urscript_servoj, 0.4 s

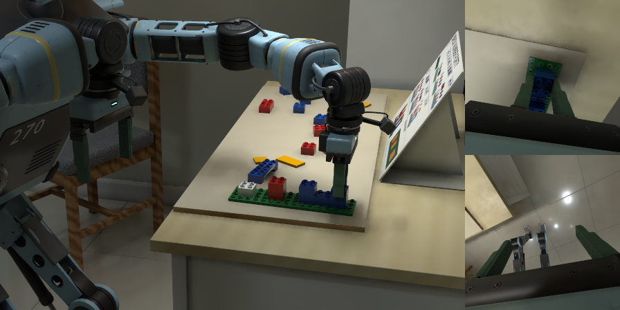R joints 139 47 -85 126 -71 97 -99, 392 -180 972, 0 0 -100, 0 -100 0, 110. L joints 126 16 -104 46 -78 83 -141, 686 194 838, 0 0 -100, 17 -99 0, 30. Torso joints 328. Base. Camera 1089 -1126 1436, -41 84 -36, 90 44 0
servoj([2.4200, 0.8208, -1.4830, 2.1980, -1.2377, 1.6921, -1.7352]) # right
rq_move(0) # right
servoj([2.2007, 0.2798, -1.8115, 0.8034, -1.3693, 1.4568, -2.4686]) # left
rq_move(185) # left
set_torso([0.328])
set_base([0.000, 0.000, 0.0000])

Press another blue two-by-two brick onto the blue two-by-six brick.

servoj([2.4209, 0.8203, -1.4823, 2.1978, -1.2368, 1.6928, -1.7347]) # right
servoj([2.2036, 0.2848, -1.8105, 0.8149, -1.3708, 1.4567, -2.4623]) # left
rq_move(148) # left
